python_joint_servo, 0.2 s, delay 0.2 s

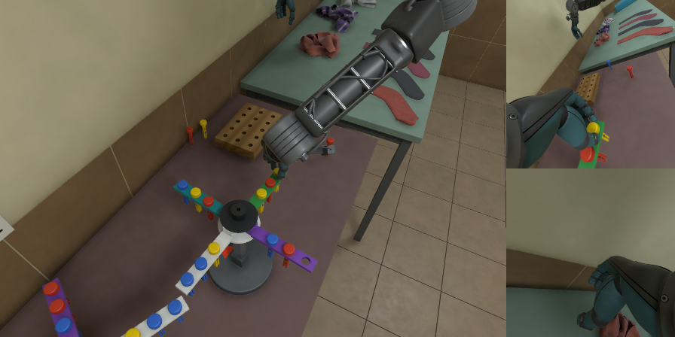R joints -30 12 -28 135 -41 -97 78, 282 -210 248, 0 0 -100, 57 -82 0, 60, tips 15 9 124, 21 84 125, 4 84 125, -12 85 122. L joints 9 80 -44 59 135 -73 -126, 318 630 220, 0 1 -100, -16 99 1, 19, tips 15 -30 124, 24 -63 126, 6 -64 125, -10 -43 56. Torso joints 572. Base. Camera 369 1155 797, 2 -67 -74, -100 -4 2
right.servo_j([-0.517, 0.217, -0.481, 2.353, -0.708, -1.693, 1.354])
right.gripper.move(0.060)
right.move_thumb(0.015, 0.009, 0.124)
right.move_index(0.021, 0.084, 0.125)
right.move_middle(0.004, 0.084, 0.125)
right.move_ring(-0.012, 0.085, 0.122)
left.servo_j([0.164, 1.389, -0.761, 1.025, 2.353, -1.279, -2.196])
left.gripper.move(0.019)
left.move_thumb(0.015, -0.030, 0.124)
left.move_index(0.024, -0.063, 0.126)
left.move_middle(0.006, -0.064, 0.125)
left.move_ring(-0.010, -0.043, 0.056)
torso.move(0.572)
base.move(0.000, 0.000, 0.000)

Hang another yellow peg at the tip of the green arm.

right.move_middle(0.004, 0.085, 0.125)
right.move_ring(-0.013, 0.085, 0.122)
left.servo_j([0.163, 1.391, -0.761, 1.029, 2.353, -1.274, -2.195])
left.gripper.move(0.029)
left.move_thumb(0.015, -0.025, 0.125)
left.move_index(0.024, -0.069, 0.126)
left.move_middle(0.006, -0.069, 0.125)
